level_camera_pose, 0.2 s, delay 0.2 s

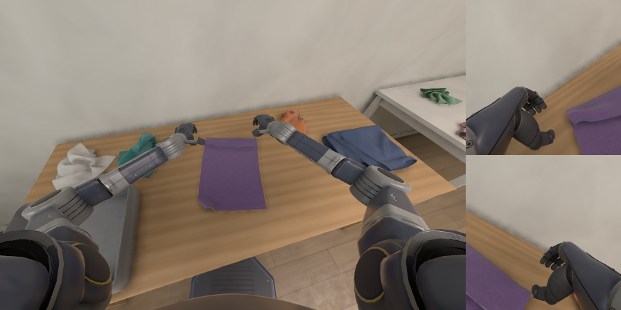R 121 545 598, -22 90 38, -15 -42 90, 45, tips 15 16 124, 21 77 126, 4 77 125, -13 77 122, -27 79 109. L -188 546 540, 12 90 42, 8 41 -91, 45, tips 15 -16 124, 21 -76 125, 4 -77 125, -13 -78 122, -28 -79 109. Base. Head 0 52. Camera 1425, 0 79 62, 100 0 0
R530636400478590538485458590045t500500500i500500500m500500500r500500500l500500500 L453636385512590542508541409045t500500500i500500500m500500500r500500500l500500500 B500500500 E500500

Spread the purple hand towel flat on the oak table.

R527640395485597520486477596043t500501500i500499500m500499500r500499500l500499500 L462640389511597523498523403034t500490499i500505499m500503499r500504500l500504500 E501500
